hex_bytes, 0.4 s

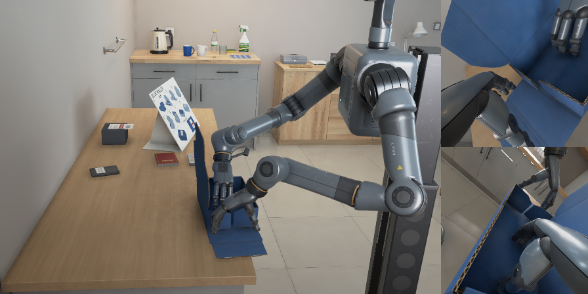R 32 701 1405, -6 100 -2, 3 -2 -100, 80, tips 17 -3 123, 28 93 125, 6 94 124, -17 94 121. L 65 668 1174, 5 100 -2, 99 -5 -14, 96, tips 17 14 122, 29 -106 123, 6 -107 124, -18 -107 121. Base. Camera 1519, 1 34 94, 100 -3 0

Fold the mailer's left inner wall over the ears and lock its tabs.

80080080080080080035880080080080080080080080080080080080079D8A57F67C77CDB7D000800800800800800800800800800800800800800800800
